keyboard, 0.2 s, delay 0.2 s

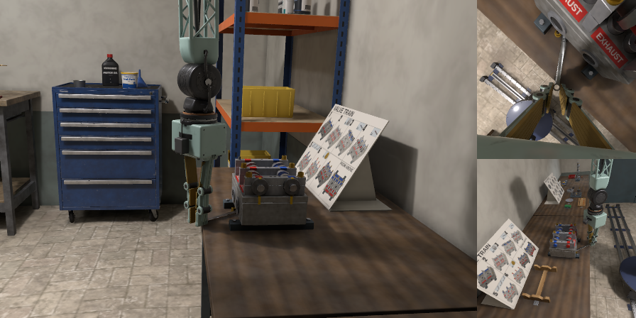R -90 399 1046, 0 100 0, 68 0 -73, 18. Base. Camera 427, 1 23 97, 100 -3 0

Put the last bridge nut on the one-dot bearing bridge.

> a15 e1 x18
